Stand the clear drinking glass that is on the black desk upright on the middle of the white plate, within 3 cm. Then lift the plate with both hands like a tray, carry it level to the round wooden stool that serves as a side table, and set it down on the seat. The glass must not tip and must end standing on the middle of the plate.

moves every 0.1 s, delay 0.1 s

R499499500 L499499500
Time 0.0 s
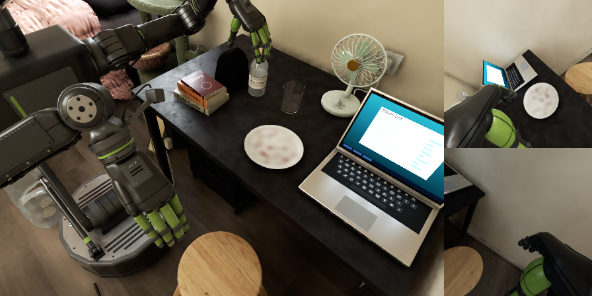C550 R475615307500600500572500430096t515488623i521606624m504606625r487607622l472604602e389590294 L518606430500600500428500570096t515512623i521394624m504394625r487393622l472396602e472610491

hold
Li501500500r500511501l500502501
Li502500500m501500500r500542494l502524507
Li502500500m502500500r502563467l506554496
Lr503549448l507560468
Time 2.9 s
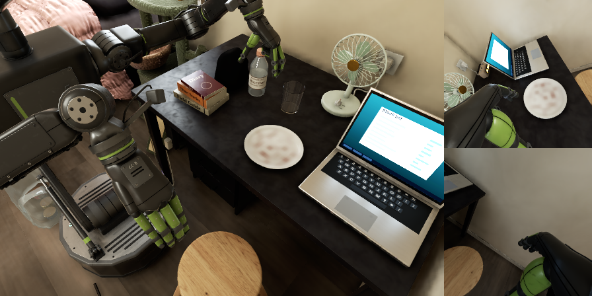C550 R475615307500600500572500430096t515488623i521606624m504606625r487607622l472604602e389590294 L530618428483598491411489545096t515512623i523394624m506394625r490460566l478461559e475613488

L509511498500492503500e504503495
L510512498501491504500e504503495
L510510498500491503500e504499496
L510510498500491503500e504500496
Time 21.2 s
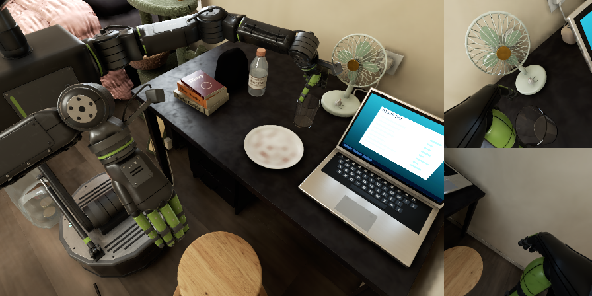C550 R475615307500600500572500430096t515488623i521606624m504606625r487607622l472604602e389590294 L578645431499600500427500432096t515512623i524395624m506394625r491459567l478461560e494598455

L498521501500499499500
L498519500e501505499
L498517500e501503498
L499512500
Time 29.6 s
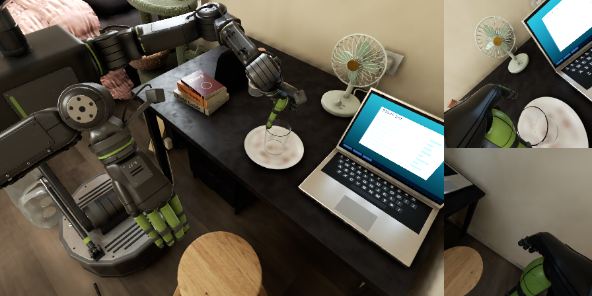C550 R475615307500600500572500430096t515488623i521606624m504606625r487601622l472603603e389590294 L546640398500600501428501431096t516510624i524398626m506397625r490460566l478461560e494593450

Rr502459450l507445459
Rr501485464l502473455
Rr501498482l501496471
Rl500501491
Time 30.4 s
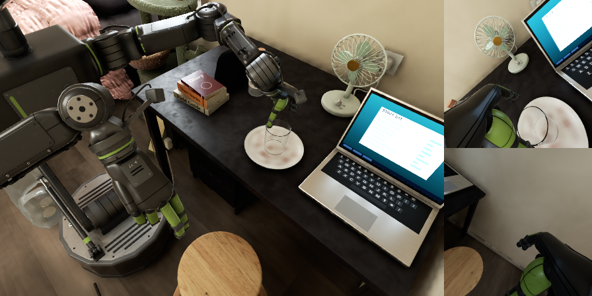C550 R476615308501600500573499431091t515493624i523597626m506600625r490540566l479539560e389590294 L547640398499600500428500431085t515503625i524403627m506402625r490460566l478461560e494593450

R512503524499489492500t500512500i501489500m500488500 L506495507495499503500t500491499i500507499m501512500
R513505527499488491500t500513500i500490500m500488500 L507495509494499503500t500489500i500511500m500512500
R515506528499487490500t500513500i500489500m500488500 L507495509494499503500t500488500i500512500m500512500
R515506529499486489500t500511500i500488500m500488500 L507495509494499503500t500489500i500512500m500512500
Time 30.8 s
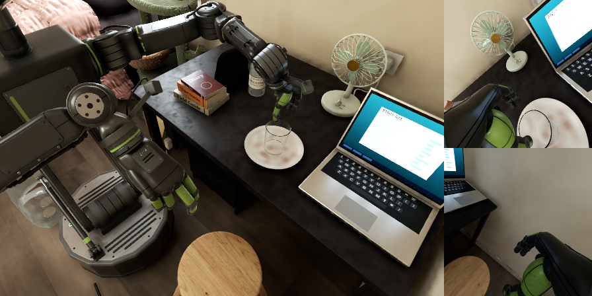C550 R481617317512599500581490443058t515510624i524582626m506584625r490540566l479539560e390593294 L549639400495600493428492431057t515489624i524415626m507419625r490460566l478461560e494594453

R515505529499486489500t500510500i500488500m500488500 L507495509494499504500t500491500i500512500m500511500
R515505529499486490500t500509500i500494500m500495500 L507495509494499504500t500492500i500510500m500505500
R515506529499486490500t500503500i500496500m500495500 L507495509494499503500t500498500m500503500
R515505529499486490500t500503500m500496500 L508495509493499503500t500497500
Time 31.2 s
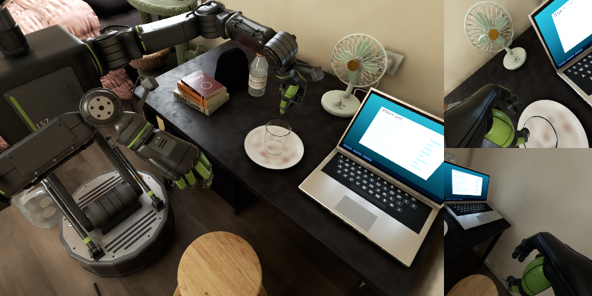C550 R488619329525597501588477459033t515522625i524569626m506571625r490540566l479539560e392598295 L552637404490598485430482431033t515478624i524429626m506431625r490460566l478461560e493594456

R516505528499486489500t500504499i499496499m500497499l500500499 L507495509493499503500t501496499i500503499m500504499
R516506528499486489500t500502500i500500499m500499500e508519506 L507495509494499504500t500498500i500501500m500501500
R515506529499487490500t500501500i500501500e510520508 L507495509494499504500t500499500
R515505528499487490500 L507495508494499503500
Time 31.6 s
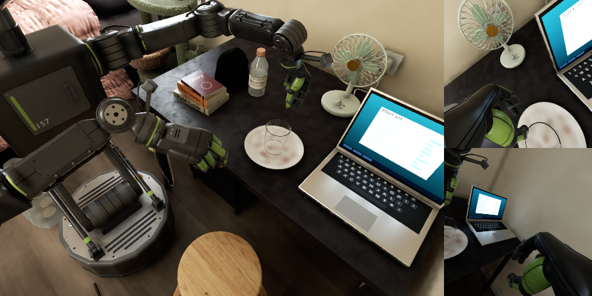C550 R496622342539592507591463479024t515527624i523565625m506567625r490540566l479539559e395605297 L556636407485596475432471432024t515473624i524434625m506434625r490460566l478461560e493595457

R516505528499486489500 L507495509494499503500m500499500
R516507528499486489500 L507496510494499504500
R516506528499486490500 L507495509494499503500
R516505528499486490500 L507495508494499503500
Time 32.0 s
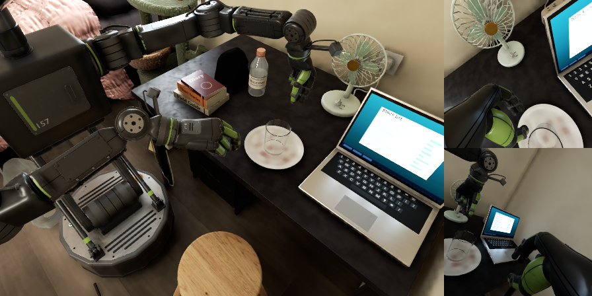C550 R504625355550585515586449498026t515527624i524567625m506567625r490540566l479539559e399612301 L559634411480592466435461434025t515473624i524434625m506433625r490460566l478461560e493595458

R516505528499487489500e512501514 L507496509494499504500
R516506528499487489500 L507496509494499504500
R515505528499486490500 L507495509494499503500
R515505527499486490500 L506495509495499503500
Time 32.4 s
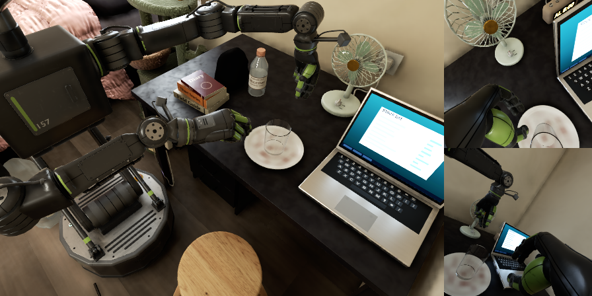C550 R513628370560576526574435519026t515527624i524567625m506567625r490540566l479539559e404614307 L564633415474586456439450438025t515473624i524434625m507433625r490460566l478461560e493595455

R514504524499488490500 L505496508495499503500
R511503519499491493500 L504496506496499502500
R507501513500494495500 L502497504497499501500
R502499506500497497500
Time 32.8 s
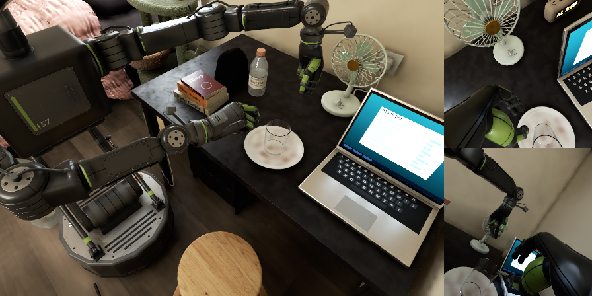C550 R520630381563569536561427532026t515527624i524567625m506567625r490540566l479539559e410613315 L567631418471581449443442442025t515473624i524434625m507433625r490460566l478461560e494595452

L498498500500500500500
L498498500
hold
hold
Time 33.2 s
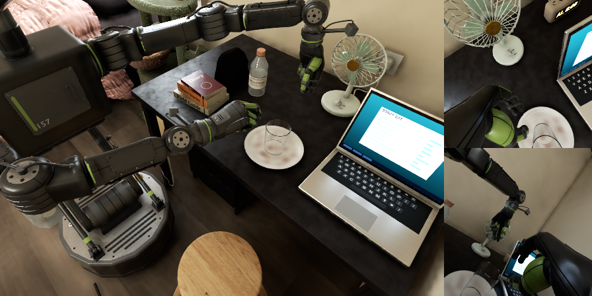C550 R521630382564567537558426534026t515527624i524567625m506567625r490540566l479539559e411612317 L567631418470580448443441442025t515473624i524434625m507433625r490460566l478461560e494594451

hold
R498498500
R497497500
hold
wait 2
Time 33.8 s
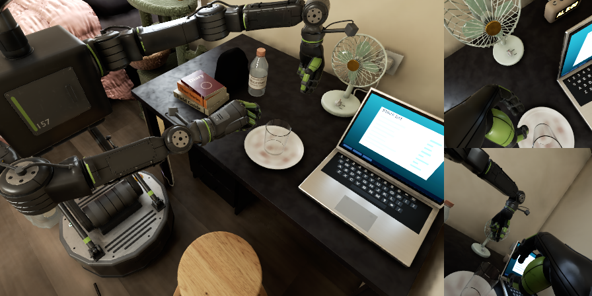C550 R521630382564567538558426534026t515527624i524567625m506567625r490540566l479539559e411612316 L567631418471580448443442442025t515473624i524434625m507433625r490460566l478461560e494594451

R498500500 L498500500
R498504500e501504502 L498504500e500502498
R498511500e501511502 L498510500e500509498
R499517500e501518503 L498515500e501518497
R499522500e501522503 L498521500e501523498
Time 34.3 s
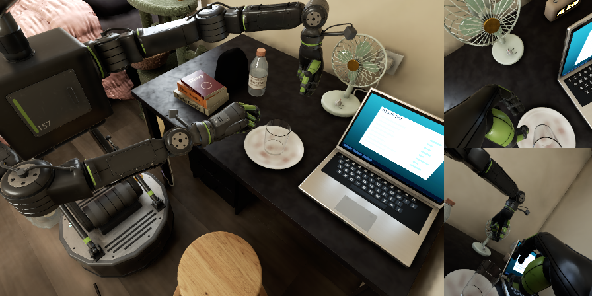C550 R520633382564567537558426534026t515527624i524567625m506567625r490540566l479539559e410615316 L567634418470580448443442442025t515473624i524434625m507433625r490460566l478461560e494596451

R498527501e501526503 L498526500e501526500
R498526500e501526502 L498526500e501526500
R498521500e501523502 L498522500e501523499
R499520500e501521502 L498520500e501522498
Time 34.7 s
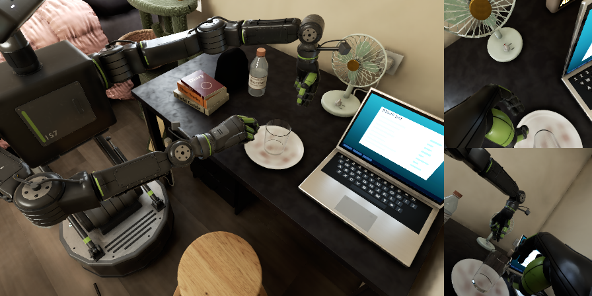C550 R520644383564567537558426534026t515527624i524567625m506567625r490540566l479539559e410626317 L567645418470580448443442442025t515473624i524434625m506433625r490460566l478461560e494607451

R499521500e501521502 L498520500e501523498
R498521500e501521502 L498521500e501523498
R498521500e501522502 L498521500e501523498
R499521500e501522502 L498520500e501523498
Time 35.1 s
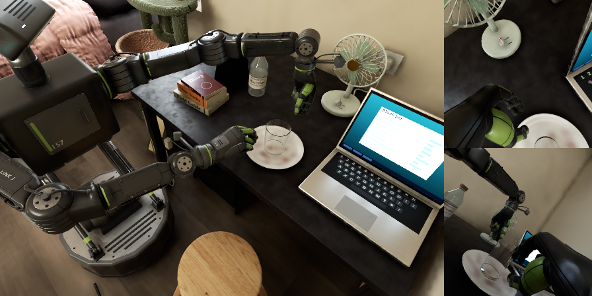C550 R520654382564567537558426534026t515527624i524567625m506567625r490540566l479539559e411636317 L567655418470580448443442442025t515473624i524434625m507433625r490460566l478461560e494617451

R499519500e501521502 L498520500e501522497
R498515500e501517502 L498516500e501520496
R498509500e501510501 L498509500e501514496
R499503500e501503502 Le501506498
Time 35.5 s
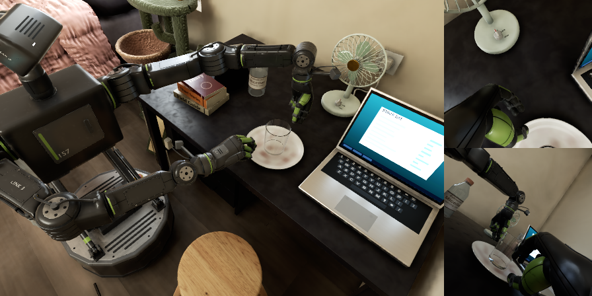C550 R520663382564567537558426534026t515527624i524567625m506567625r490540566l479539559e411646316 L567664418470580448443441442025t515473624i524434625m507433625r490460566l478461560e494627451

Re500500502
hold
hold
hold
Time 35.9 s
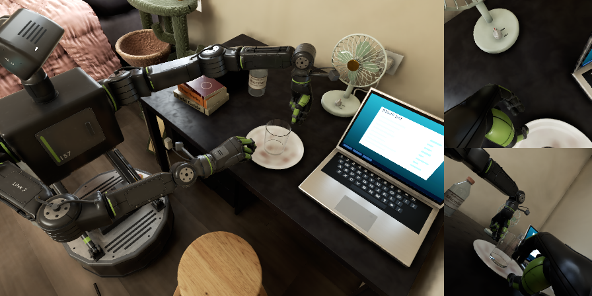C550 R520664382564567537558426534026t515527624i524567625m506567625r490540566l479539559e411646317 L567665418471580448443442442025t515473624i524434625m506433625r490460566l478461560e494628451

R499502501 L497501499
R501506501 L496504497
R503510503 L494509496
R505513504 L492512494
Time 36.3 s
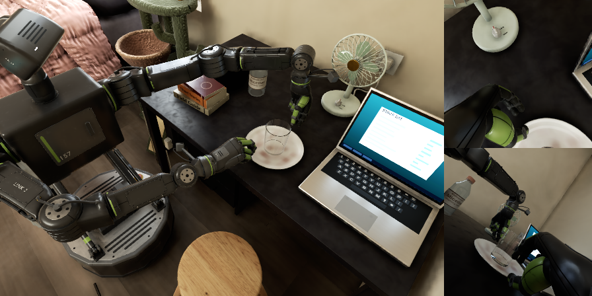C550 R521666383564567537558426534026t515527624i524567625m506567625r490540566l479539559e411648317 L566666418471580448443442442025t515473624i524434625m506433625r490460566l478461560e494628452

R507512504 L491511493
R507509504 L491508493
R506505505 L491504494
R506502505 L492501494
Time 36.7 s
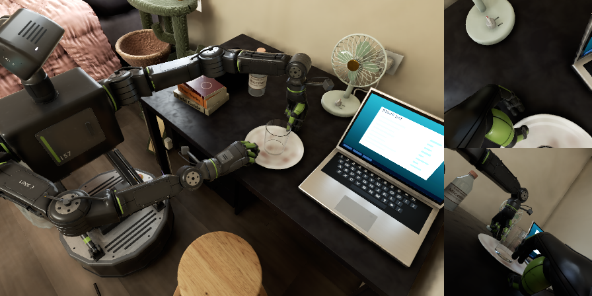C550 R524670384564567538558426534026t515527624i524567625m506567625r490540566l479539559e413650322 L564671415471580448443442442025t515473624i524434625m507433625r490460566l479461560e493631457

R504500503 L493501495
R502500502 L495501496
R501500501
hold
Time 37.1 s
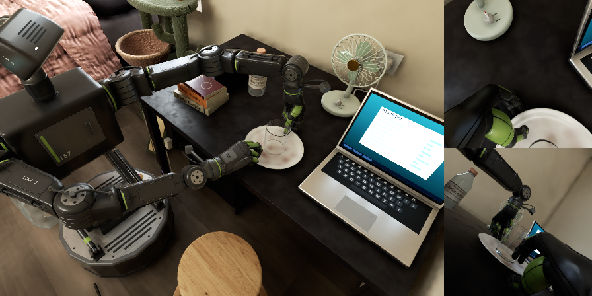C550 R527672386564567538558426534026t515527624i524567625m506567625r490540566l479539559e415649326 L561672413471580448443442442024t515473624i524434625m507434625r490460566l478461560e492632459

Lm500498501
hold
Rt500504500i500495500m500495500 Lt500495500i500505500m500503501
L499501500m500504500
R499500499t500504500i500494500m500495500 Lt500495500i500506500m500505500
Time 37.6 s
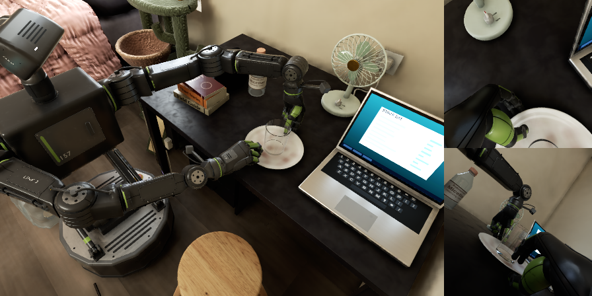C550 R527672386564567537558426534021t515529624i524564626m506565626r490540566l479539559e415649326 L561672413471580448443442442020t515471624i524436626m507436625r490460566l478461560e493632459

R498501499t500504500i500494500m500495500 L499501500t500496500i500506500m500505500
R498502500t500504500i500494500m500495500 L499501501t500496500i500506500m500504500
R498502500t500504500i500494500m500494500 L500501501t500496500i500506500m500504500
R498501500t500504500i500494500m500494500 L500501501t500496500i500506499m500504500
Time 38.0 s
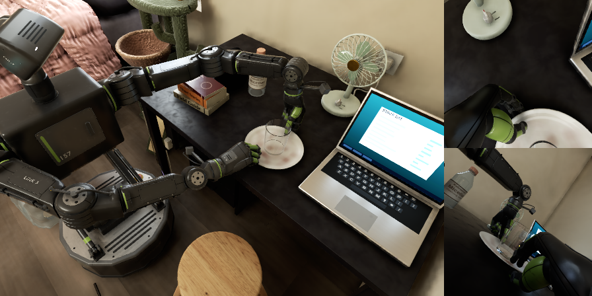C550 R527673386564567537558426534009t515534624i524557626m506558626r490540566l479539559e415650326 L561673413471580448443442442007t515465624i524443626m507443625r490460566l478461560e493632459

R498501500t500504500i500494500m500494500 Lt500496500i500506500m500504501
Rt500504500m500495499 Li500501500m500504501
R498498500t500501500i499497499m500499499 L499498500t501489496i498506497m499503498r500500499l500500499
R499495500t501512495i498492496m500494496r500500499l500500499 L499495500t502478490i496513493m499508494r500500497l500500497
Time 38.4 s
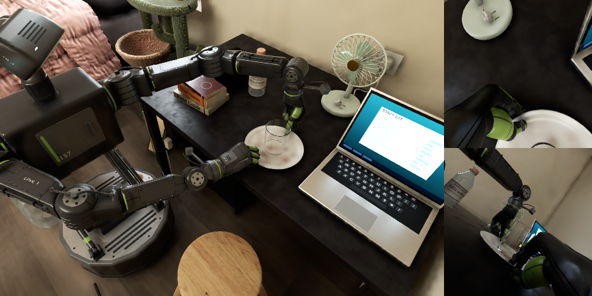C550 R527674386564567538558426534001t515537625i524552626m506553626r490540566l479539559e415651326 L561674413471580448443442442001t515463625i525446627m506448626r490460566l478461560e493632458

R499490500499500499500t503524489i496487494m499489493r500500497l500500497 L498489500499500499500t504468484i496516491m499511492l501500497
R498485500t504532484i496485493m499487493l501500497 L498484500t504470485r500500497
R497482500499500498500m499489494r500500497 L499482501498500498500t503471486i493517492m498512493r500500497l501499498
R497482499498500498500m500488494r500500497l501501498 L499482500l501499498
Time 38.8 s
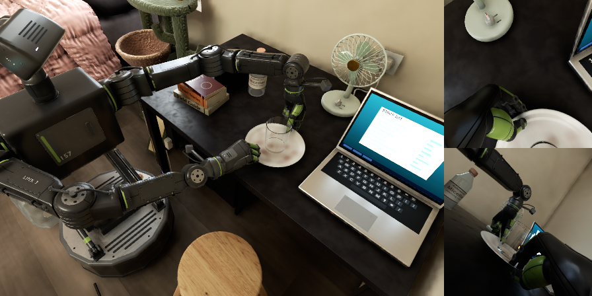C550 R527670386565567537557426535000t515537624i525550625m504551624r490540563l479539556e415648325 L561670413471580447443441443000t517460623i529448625m508448624r490460562l479460557e492631459

R498486499l501501498 L499486501499500499500m496512494r500500497l500500498
R498490500m500490494r500500497l500500498 L499490501499500499500i495519491l500500498
Rt501532484l500500498 Lr500499497l500500498
Rm497490494r500501497l500500498 L499496500
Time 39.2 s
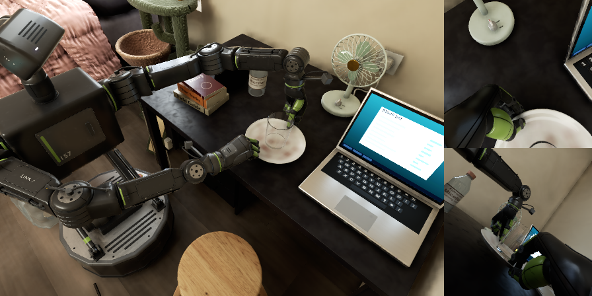C550 R527665386566566536556425536000t517537624i526550625m508550624r490540560l479540554e415645325 L561665413472579446442441444000t515459623i523447626m504448624r490460559l479460554e492630459

Lm502513493r500499498l500499498
Rl500501498
R497498499
R495498497499500500500t502532484r500501499 L497498497499500499500r500499499l500499499
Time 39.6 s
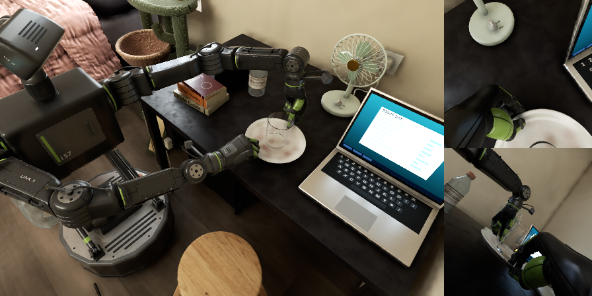C550 R527665386566566536556425536000t517537624i526550625m508550624r490541557l478541552e415645325 L561665413472579446442441444000t514460623i524447626m501449624r490459557l478459552e492630459

R493498494498500500500 L495498492498501499500
R489498489498501500500 L492498487
R486497483498502499500m497491495r500501499l500501500 L489498481499502499500i495520490r499498499
R482498478499502499500 L486498474499503499500
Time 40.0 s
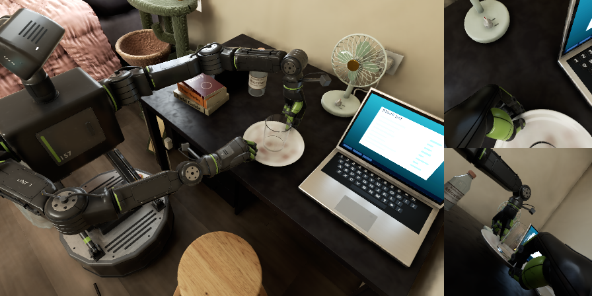C550 R525665383566567534556426536000t517537624i526550625m508550624r490542557l478541551e413646321 L560665410472578445441440446000t514460623i524447626m501449624r490458556l478458551e492631459

R479499474500503500500 L484497468499503500500
R476499470500504501500 L482496463500504500500e503497489
R474498467500504501500 L480497460500504500500e503495487
R474497465500503500500 L479497459500504500500t503472486i495520490m503513492e503495485
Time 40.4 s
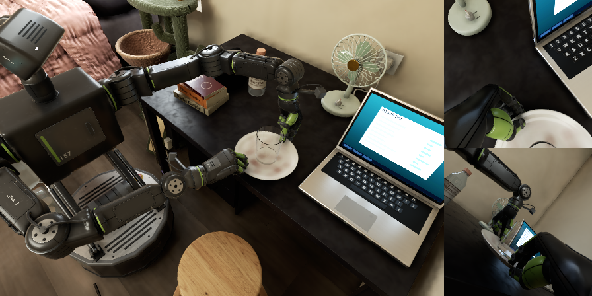C550 R515665369569567529558426533000t517538624i526550625m506549624r490542556l478542551e405653309 L552665394469578446438440450000t514460623i524447626m501449624r489457555l478458551e493630457

R474498465500503500500 L479498459500504500500
R474498466499504500500i493485493r499501500 L480497458500505500500m501513493
R474499466499504501500 L480498458499505500500m498510494
R474498466500504501500 L479498459499504499500m497509495
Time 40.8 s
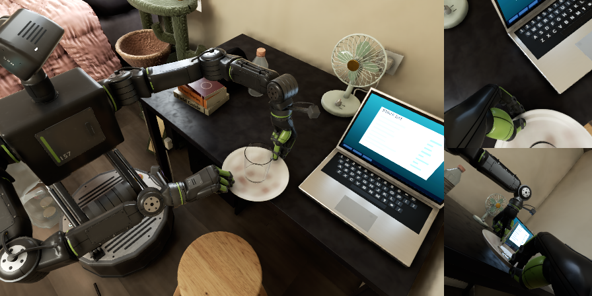C550 R505665354570567525560426530000t516538624i524550625m505549624r490543556l478542551e393657296 L543665376465578449435440454000t516460623i524447626m509449624r489457555l478458551e495629449

R474497465500504500500 L479497459500504499500
R474499466500504500500 L480497459500505500500t502472487m499511494e502495471
R475501466500504501500 L480499459500504500500e500495472
R477504468500504501500 L481503462500504499500e500498473
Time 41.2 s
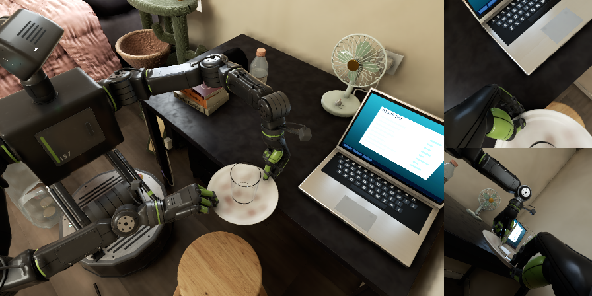C550 R494665338572567520562426526000t516538624i523550625m505550624r489543556l478542551e379658287 L534665357461578451432440459000t515460623i524447626m508449624r489457555l478458551e496627438

R478508471500504500500 L482509465499504500500e500502475
R481515475500503500500t503532484m500492496 L484515469499503500500t502472486m497510495
R483522477500503500500 L486521473500503499500
R485529480500503501500 L488528477
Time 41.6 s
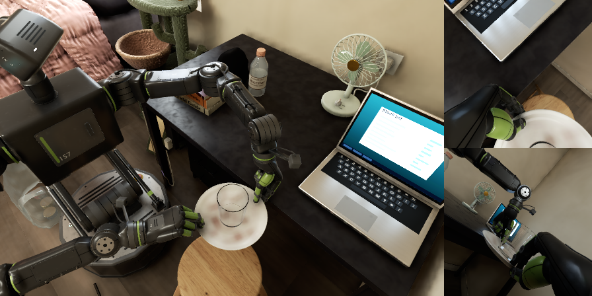C550 R486671325573567516563426522000t516538624i523550625m506550624r489543556l478542551e367661282 L526671342459578453429440462000t515460624i524447626m507448625r489457555l478458551e496628427

R486534483e481527504 L489534480500502500500
R488538485499502500500e483530507 L491538483i494521490m498511494
R489541486e485526507 L492540484499502499500
R489542488500501500500e487522507 L492544486
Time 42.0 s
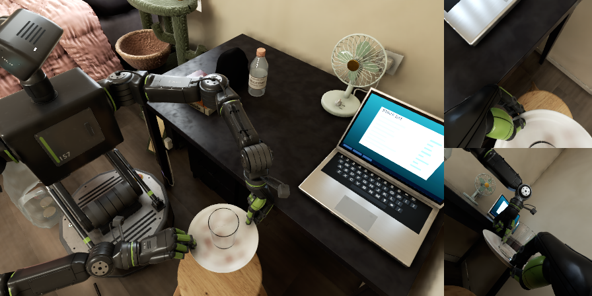C550 R480687317573567513564426520000t516538624i523550625m506550624r489543556l478542551e358672283 L522686333458578454428440465000t515459623i525447626m505448625r489457556l478458551e496634419

R491543487500502501500e488520508 L493546487499501501500m501513493
R490541487 L492541486499502500500
R489541487500502500500 L492540485
R490538488 L492537486500501499500i493521489m503513492
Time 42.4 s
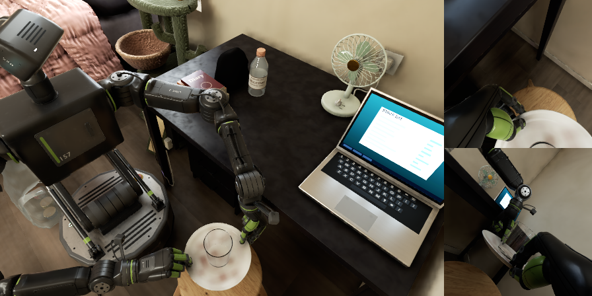C550 R477707311573567511565426519000t515538624i523550625m507550624r489543556l478542551e353681287 L518707326456578456427440467000t515460624i525448626m501449625r489457556l478458551e495643413

R491534490500501500500e495513508 L493533488500501499500e493516483
R492527492e497512508 L495527490m501512493e493512485
R493521494500501501500e498508505 L496521493500501499500m498509495
R496513495e500504502 L497514495m497508496
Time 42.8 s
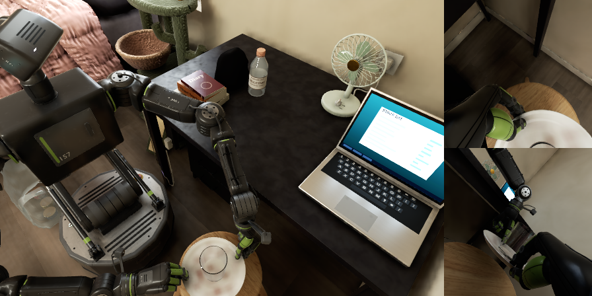C550 R474721307574567510565426517000t515538624i523551626m507550624r489543556l478542551e350688291 L515722320455578456427440468000t515460624i524448626m509449625r489457556l478458551e492651405

R497509497e500502501 L498508497
R498503498e501500500 L499502499499500500500m498510494
Re500499500
hold
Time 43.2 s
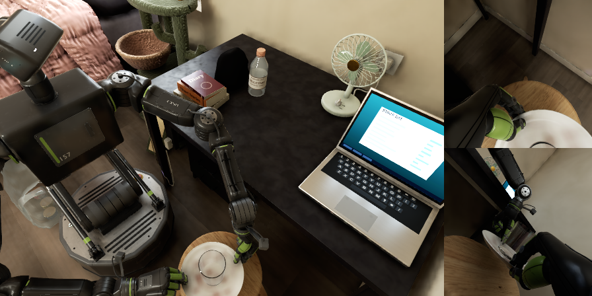C550 R473725305574567510565426517000t515538624i523550625m507550624r489543556l478542551e350689292 L515726319455578456427440468000t515460624i524447626m505449625r489457556l478458551e491654403

Lm500511493
L500498501
R499501500 L500501501m502512493
R499505500499500500500 L500505501m503513492
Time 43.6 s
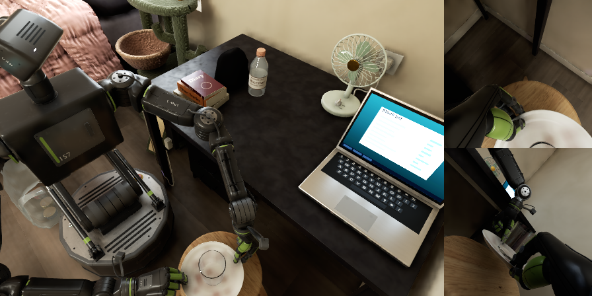C550 R473725305574567510565426517000t515538624i523550625m507550624r489543556l478542551e350689292 L515726319455578456427440468000t514460624i523448626m501449624r489457556l478458551e491654403

R498512501e503504504 L500511501499501499500
R498517500499500500500e504506505 L500516501m502512493
R499518500e505506506 L500518501m498509496
R499517500e505506505 L501517501i494522489m500510495
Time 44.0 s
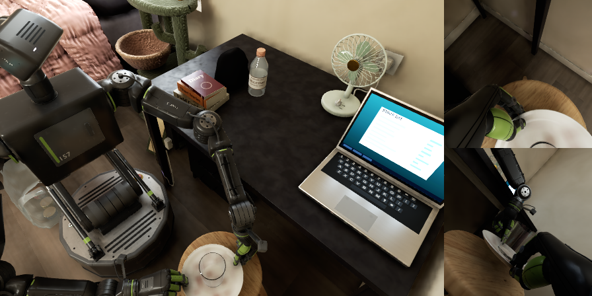C550 R473732305574567509565426518000t515538624i523550625m507550624r489543556l478542551e351691293 L514732319455578456426440469000t514460624i524448626m503449624r489457556l478458551e490657402

R499513501e505504504 L501513501m502513492
R498511501e503503504 L500510501t503472487m500511493
R498508500t502532483i497485493m499492496e503502503 L500506501i494522488m498509494
R498506500e502502502 L500506502
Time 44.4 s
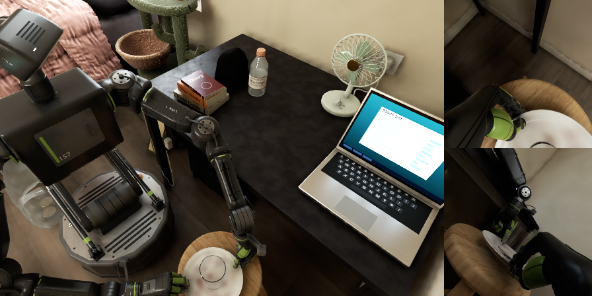C550 R473738306574567509565426518000t515538624i522551625m507550624r489543556l478542551e353694296 L515738319455577456426440470000t514460624i524448626m504449625r489457556l478458551e488661400

R499504500e502501501 L500506503m502512493
R500502499i501483491e501500500 L500506503m501511494
R499501499e500500499
Ri500484492e499500498
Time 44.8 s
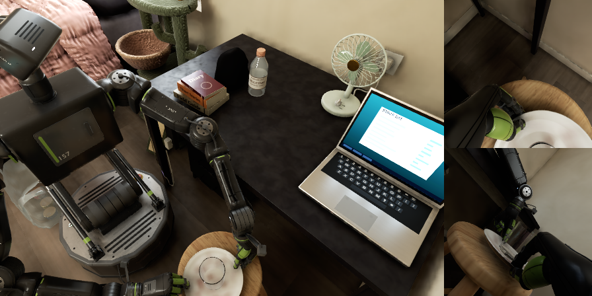C550 R473740306574566509564425518000t516538624i522550625m507551625r489543556l478542551e354694297 L515739318456577455426440470000t514461624i523448625m506449625r489457556l478458551e487662399

R500499501i497487494 L501499501500500500500t503471486i495521489m499508496
hold
hold
Rt500532483i496489495
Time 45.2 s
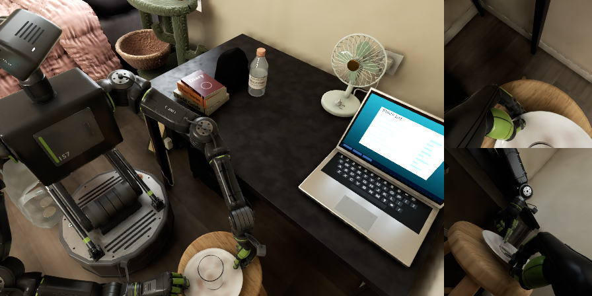C550 R473740306574566509565426517000t516538624i525550625m507551625r489543556l478542551e354695297 L515738318455577455426440470000t514461624i524449625m508449625r489457556l478458551e487662399

L501500501
L500497500
L499494499
R500498500500499500500 L499491498t504472487m497509495
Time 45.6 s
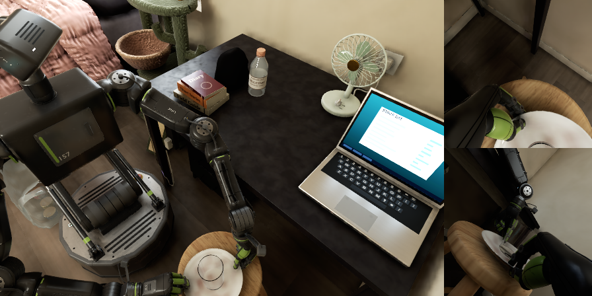C550 R473740306574567509565426517000t516537624i525549625m507551624r489543556l478542551e354695297 L515738318455577455426440470000t514460624i524448625m508448625r489457556l478458551e487662399

R499497501 L498489498
Lm498511494
Ri495491496m499493497 Lm500512493
hold
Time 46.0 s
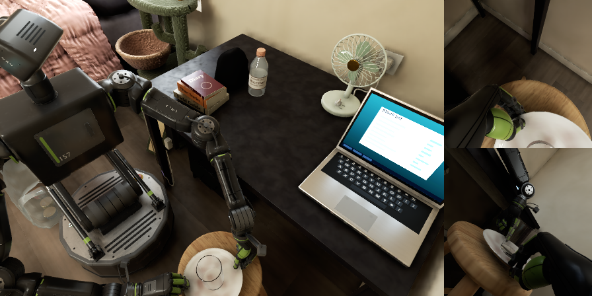C550 R473740306574566509564425518000t516537624i525549625m507550624r489543556l478542551e354695297 L515736318455578455426440470000t514460624i524448625m505448625r489457556l478458551e488660400

hold
Rt501534483i497488495 L499498501m497509495
Le501494497
L499498500e500487495
